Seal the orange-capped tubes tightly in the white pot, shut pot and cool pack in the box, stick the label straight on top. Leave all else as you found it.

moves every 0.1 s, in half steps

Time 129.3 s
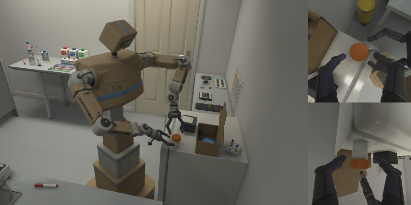C530 R540732533580554525471499596069t500457646i500543647e439672488 L549718540513591460405500469070t500544646i500457647e560622609

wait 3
L498498500
L500500500
hold
L500498500
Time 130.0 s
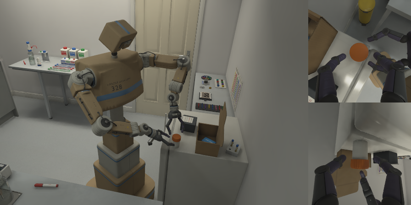C530 R540732533580554525471499596069t500457646i500543647e439672488 L550718540513591460405500469070t500544646i500457647e560622609

hold
hold
L498504498
L499514496
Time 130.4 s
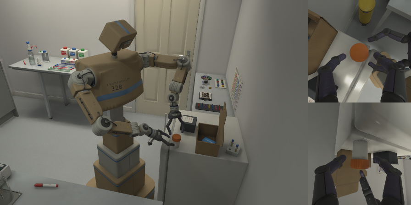C530 R540732533580554525471499596069t500457646i500543647e439672488 L550718540513591460405500469070t500544646i500457647e560622608

L501528494
L503536493
L503530493
L499522494
